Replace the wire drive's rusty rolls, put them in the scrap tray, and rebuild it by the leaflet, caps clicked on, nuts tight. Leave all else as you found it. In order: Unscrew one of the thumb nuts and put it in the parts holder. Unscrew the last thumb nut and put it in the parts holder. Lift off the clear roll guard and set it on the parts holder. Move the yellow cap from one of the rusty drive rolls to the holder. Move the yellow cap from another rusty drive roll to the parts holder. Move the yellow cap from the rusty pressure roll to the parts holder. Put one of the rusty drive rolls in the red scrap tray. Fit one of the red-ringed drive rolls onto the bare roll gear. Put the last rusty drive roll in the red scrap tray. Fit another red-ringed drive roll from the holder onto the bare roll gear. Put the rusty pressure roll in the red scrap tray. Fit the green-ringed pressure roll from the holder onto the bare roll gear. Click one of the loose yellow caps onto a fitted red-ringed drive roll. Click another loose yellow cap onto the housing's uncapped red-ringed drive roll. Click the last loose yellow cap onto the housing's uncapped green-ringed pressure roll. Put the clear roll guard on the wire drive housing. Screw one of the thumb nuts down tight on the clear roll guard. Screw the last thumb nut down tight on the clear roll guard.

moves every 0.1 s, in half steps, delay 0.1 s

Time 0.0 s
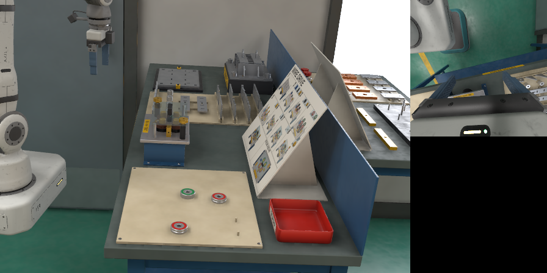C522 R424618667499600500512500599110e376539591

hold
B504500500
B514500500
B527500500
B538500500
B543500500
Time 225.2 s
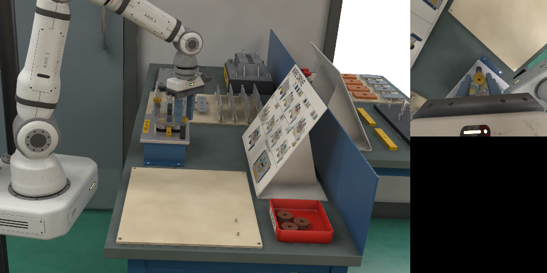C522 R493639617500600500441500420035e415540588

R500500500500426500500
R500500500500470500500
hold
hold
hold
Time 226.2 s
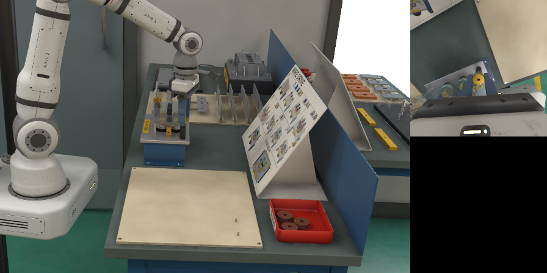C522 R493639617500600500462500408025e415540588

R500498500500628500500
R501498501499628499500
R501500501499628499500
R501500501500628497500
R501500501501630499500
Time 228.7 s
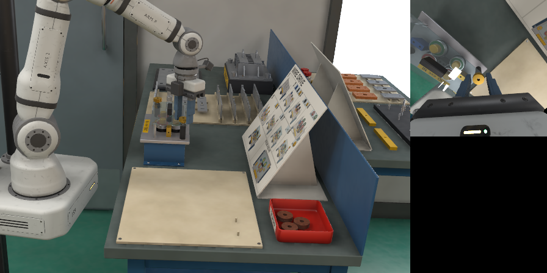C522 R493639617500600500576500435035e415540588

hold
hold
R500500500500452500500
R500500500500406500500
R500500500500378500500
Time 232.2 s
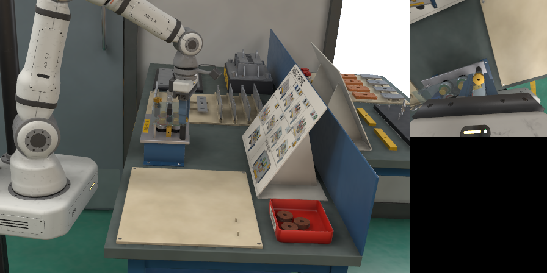C522 R493639617500600500471500404025e415540588

R500500500500626500500
R500500500499628499500
R501500501499628499500
R501500501500628497500
R501500501500628497500
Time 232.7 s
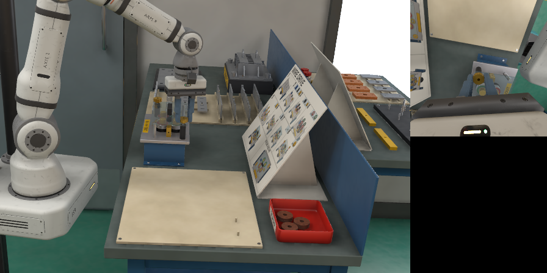C522 R493639617500600500402500482025e415540588

R501500501500630497500
R501500501500630497500
R501500501500628497500
R501500501500628497500
R501500501500628497500
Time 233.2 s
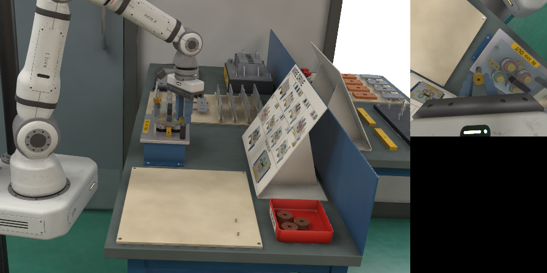C522 R493639617499600500441500581025e415540588

R503500500500628497500
R503500500500628497500
R503500500499630499500
R503500500499630499500
R503500500499628499500
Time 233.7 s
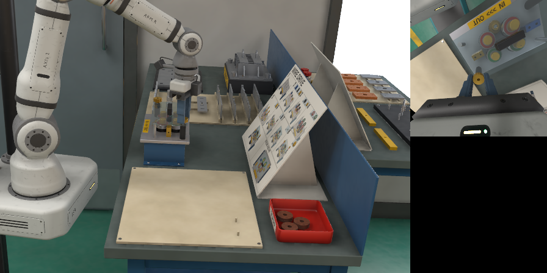C522 R493639617500600500548500588025e415540588

R503500500499628499500
R503500500499628499500
R501500499500628497500
R501500499500628497500
R501500499499626499500
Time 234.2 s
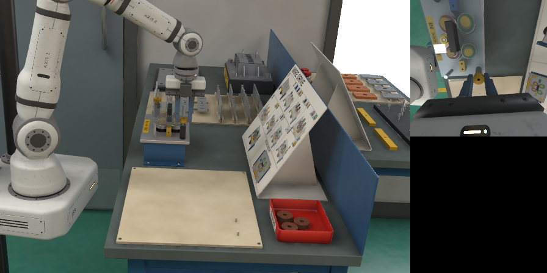C522 R493639617499600500600501496025e415540588

R501500499499616499510
R501500499499574499500
R500500500499530499500
hold
R500498500500492500500
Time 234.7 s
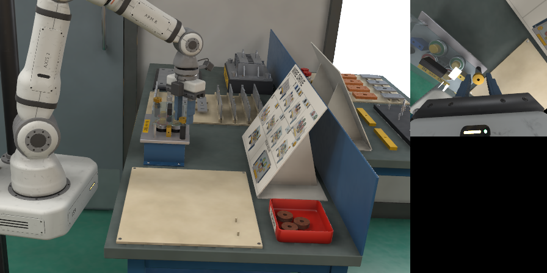C522 R493639617500600500576500435035e416540588

R500498500500454500500
R500500500500410500500
R500500500500382500500
R500500500500374500500
R500500500500372500500
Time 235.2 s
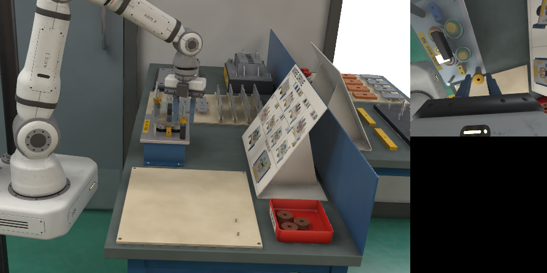C522 R493639617500600500600500492035e415540588

R500500500499370501500
R500498500499370501500
R500500500500372503500
R499500499501372501500
R500500500500372500500
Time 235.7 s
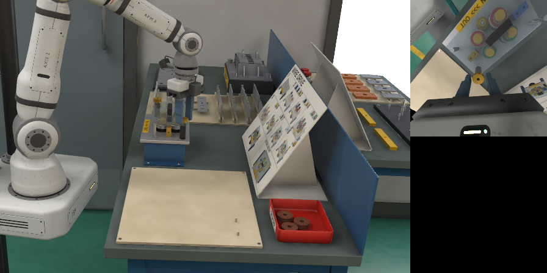C522 R493639617500600500550500587035e415540588

R500500500500372500500
R500500500499372501500
R500500500499372501500
R500498500500372500500
R500498500500370500500
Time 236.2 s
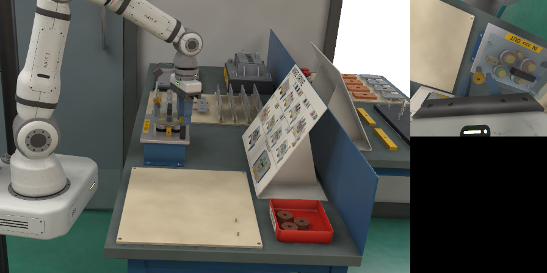C522 R493639617500600500444500583035e415540588

R500500500500370500500
R500500500499372501500
R500500500499372501500
R500500500500372500500
R500500500500372500500
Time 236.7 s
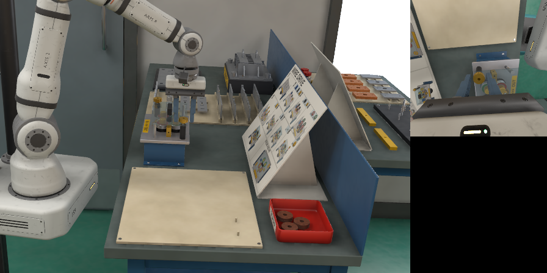C522 R493639617500600500401500485035e415540588

R499500499500372500500
R500498500499372501500
R500500500499374501500
R500500500500386500465
R500500500500426500500
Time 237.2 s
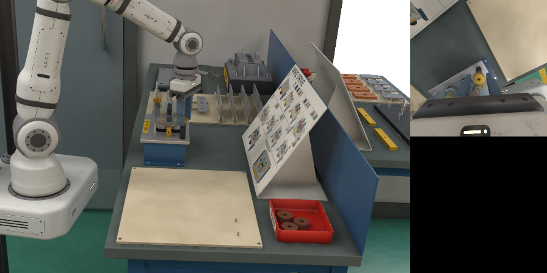C522 R493639617500600500469500405035e415540588

R500498500500470500500
hold
hold
hold
R500498500500546500500
R500500500501594499500
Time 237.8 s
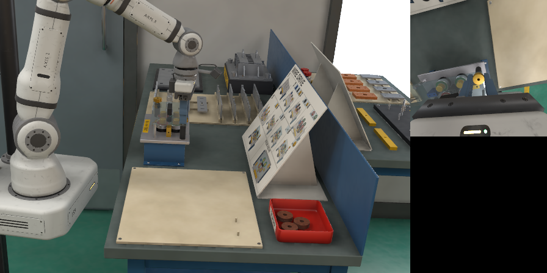C522 R493639617500600500489500401025e415540588

R500500500501622499500
R500498500501626499500
R501498501501628499500
R501498501501628499500
R501500501501628499500
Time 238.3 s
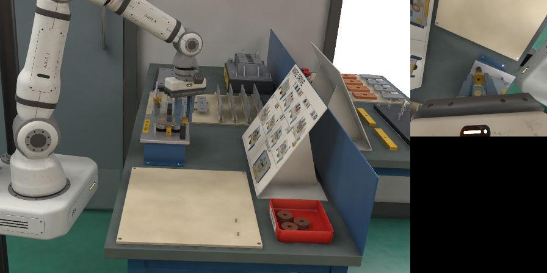C522 R493639617500600500408500461025e415540588

R501500501500628497500
R501500501500630497500
R501500501500630497500
R501500501501628499500
R501500501501628499500
